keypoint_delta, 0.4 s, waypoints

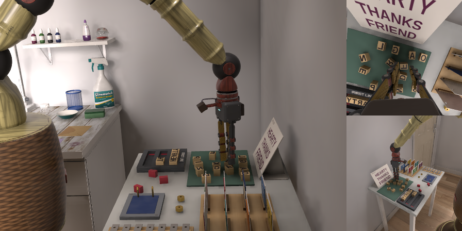R 144 485 1255, 0 100 0, 23 0 -97, 30. Base. Camera 550, -2 27 96, 100 6 0

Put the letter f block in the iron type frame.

R500522500499500499499500499 B500500500
